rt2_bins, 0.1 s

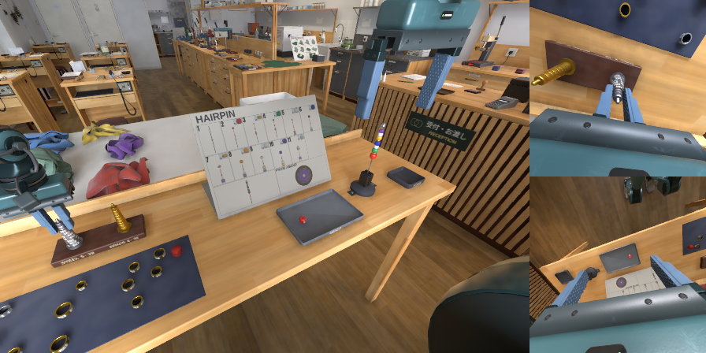R 348 -332 371, 0 0 -100, 0 100 0, 110. L 607 283 84, 1 0 -100, -15 99 0, 19. Base. Camera 111 -32 476, 76 -29 -59, -36 -93 0

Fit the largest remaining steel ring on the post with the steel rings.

0 128 128 128 128 128 128 0 128 128 128 128 128 128 175 128 128 128
